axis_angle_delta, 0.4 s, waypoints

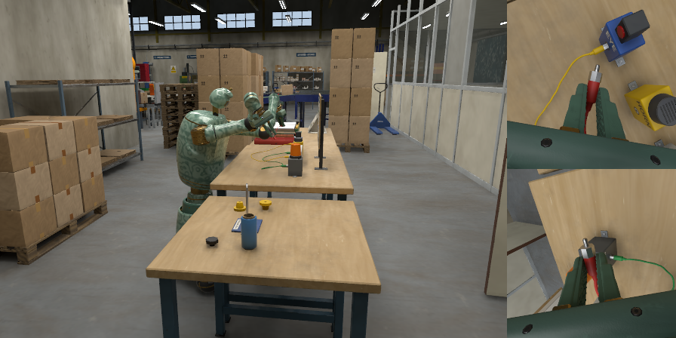R 571 -361 1113, 53 11 -84, -83 -14 -54, 13. L 498 438 1066, 23 35 -91, 84 -54 0, 13. Base. Camera 926 -2348 1406, -22 95 -23, 97 22 -1

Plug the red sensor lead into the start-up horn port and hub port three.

right position: -0.1 0.0 -0.1; rotation: -0.09 0.99 0.08 0.6; gripper: 0.0
left position: -0.1 -0.1 0.0; rotation: 0.19 0.98 0.05 0.3; gripper: 0.0
base: 0.0 0.0 0.0
